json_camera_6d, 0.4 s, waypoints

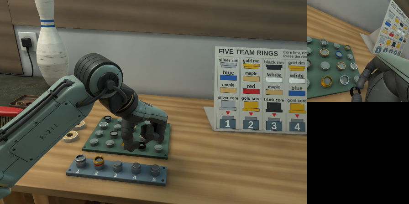R -28 118 596, -2 90 44, 73 -29 62, 6, tips 23 37 129, 24 71 131, 8 54 78, -14 51 69. Camera 414, 4 -90 -42
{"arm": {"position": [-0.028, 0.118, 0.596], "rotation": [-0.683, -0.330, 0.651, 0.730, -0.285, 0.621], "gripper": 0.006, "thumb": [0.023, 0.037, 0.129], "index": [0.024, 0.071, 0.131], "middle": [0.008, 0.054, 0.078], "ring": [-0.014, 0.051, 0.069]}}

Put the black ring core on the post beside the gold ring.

{"arm": {"position": [-0.076, 0.135, 0.562], "rotation": [-0.683, -0.336, 0.649, 0.730, -0.293, 0.617], "gripper": 0.000, "thumb": [0.023, 0.041, 0.127], "index": [0.025, 0.067, 0.128], "middle": [0.008, 0.053, 0.078], "ring": [-0.014, 0.051, 0.069]}}
